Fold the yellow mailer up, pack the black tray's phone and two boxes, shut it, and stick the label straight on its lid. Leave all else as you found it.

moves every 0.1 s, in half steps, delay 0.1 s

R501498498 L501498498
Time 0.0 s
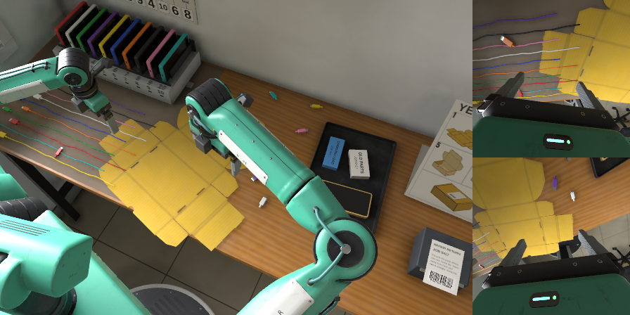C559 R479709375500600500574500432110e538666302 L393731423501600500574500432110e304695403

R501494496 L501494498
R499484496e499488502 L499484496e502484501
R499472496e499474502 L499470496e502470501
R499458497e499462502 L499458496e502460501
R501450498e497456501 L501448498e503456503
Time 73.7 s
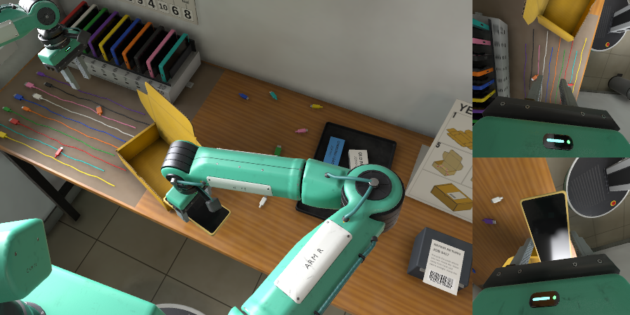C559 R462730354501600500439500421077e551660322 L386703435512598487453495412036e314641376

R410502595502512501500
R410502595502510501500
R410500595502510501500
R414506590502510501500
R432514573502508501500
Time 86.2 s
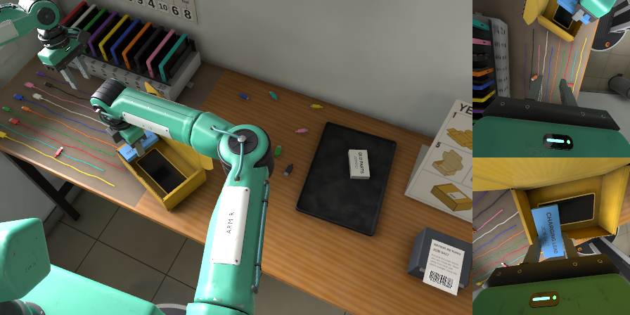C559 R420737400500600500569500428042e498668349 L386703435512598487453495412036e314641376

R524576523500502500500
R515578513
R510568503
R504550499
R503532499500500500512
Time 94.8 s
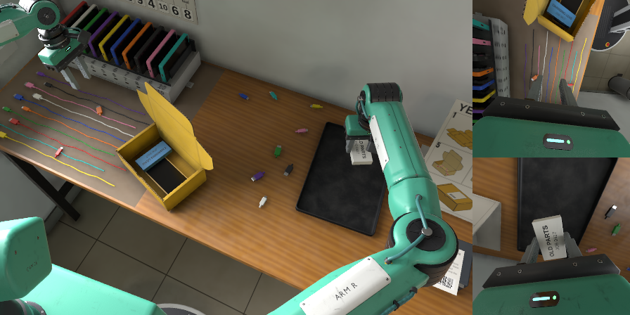C559 R568732392500600501400500493050e569662298 L386703435512598487453494412036e314640376

R379494439497448501500
R375498438497446501500
R372498439499444502500
R374498440499446502500e501492496
R375498438497446501500
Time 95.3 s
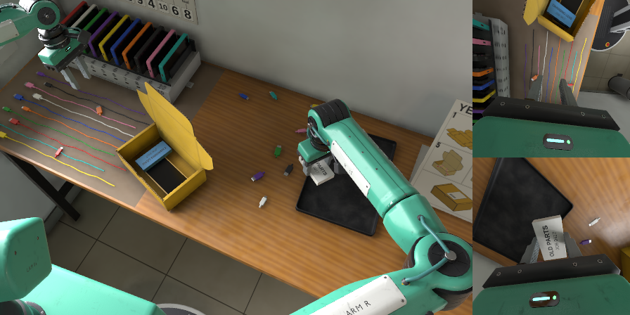C559 R535731376500600501416501446050e573660290 L386703435512598487453494412036e314640376

R375498438498446499500
R374498440500446500500
R372498439499444502500
R374498440499444502500
R374498440499446502500e470496553
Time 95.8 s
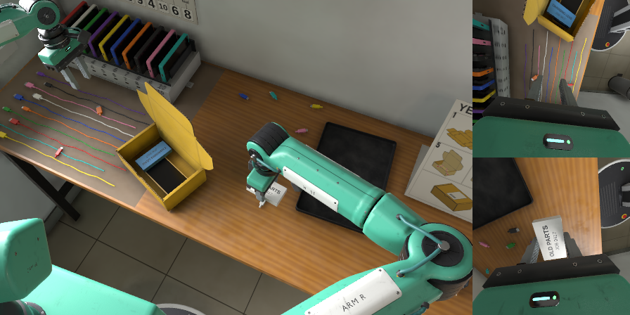C559 R506731362500600501448501414050e571660294 L386703435512598487453494412036e314641376

R375498438497446501500
R376496443497446501500
R381496465499446502500
R387496497499446502500
R397496540500444500500
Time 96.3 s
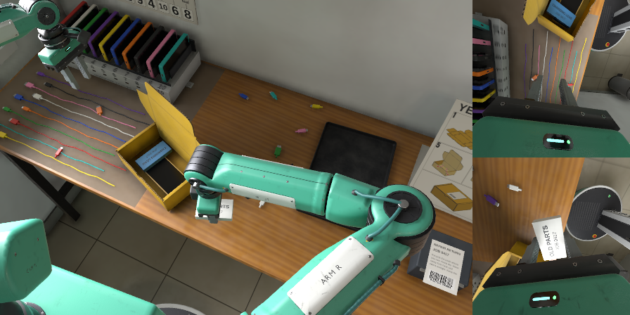C559 R473730349500600500496500400050e560659311 L386703435512599487453494412036e314641376

R404496576500444500500e406498589
R408494594499444502500e407498579
R413494600501446503500
R415498600502446501500
R418504595502450501500
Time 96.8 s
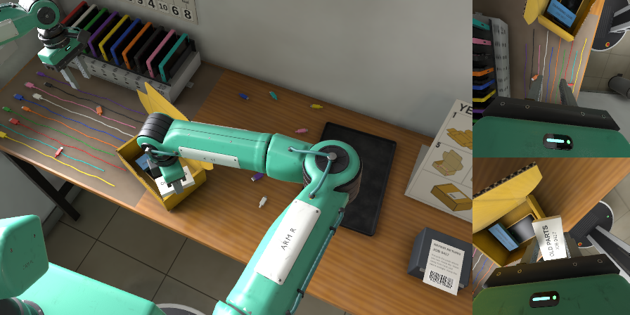C559 R445729374500600499551499414050e530660337 L386703435512598487453494412036e314640376

R432510579502460501500
R452516556502474501500
R478510529502486501500
R495502509
hold
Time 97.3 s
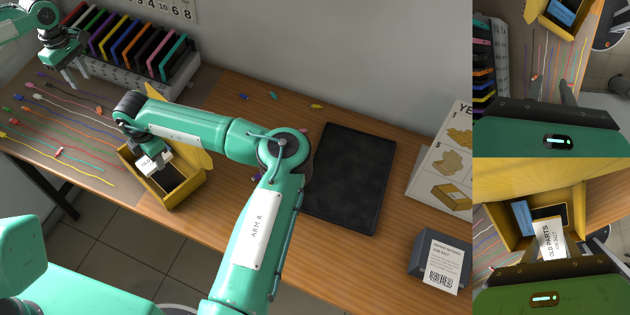C559 R434732387500600499569499427050e516663344 L386703435512598487453494412036e314640376

hold
hold
hold
R503498497
R505498497
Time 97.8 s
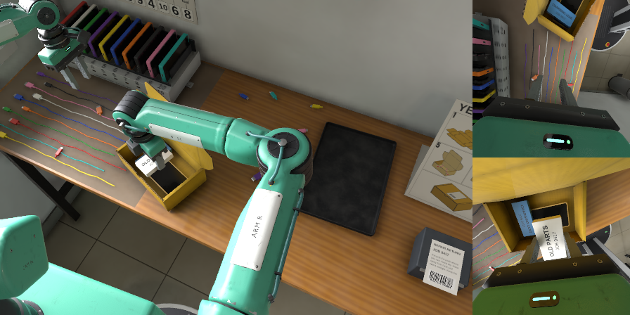C559 R434732387500600500568500427050e516663344 L386703435512598487453494412036e314640376

hold
hold
hold
R509520505
R517544512
R520566515
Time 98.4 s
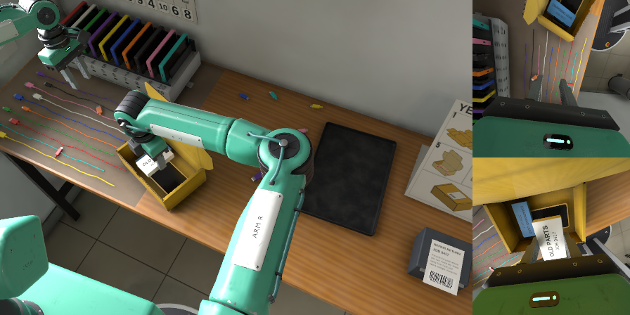C559 R435734388500600500568500427050e516664344 L386703435512598487453495412036e314640376

R520578515502500501500
R512578508
R506568502
R503548499
R503530499500500500512
